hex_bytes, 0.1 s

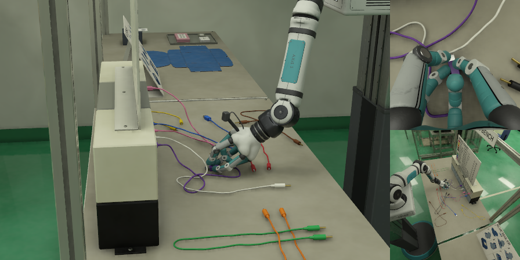R 63 698 1586, -76 65 7, 58 61 54, 29, tips 0 -25 147, 7 -3 147, 14 16 149, 13 -17 93, -15 -5 146. Base. Camera 716, 0 35 94, 100 0 0

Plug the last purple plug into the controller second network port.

7FB7FF804800800800EF68008008008008008008007F37E680080080080C8007F3800800800
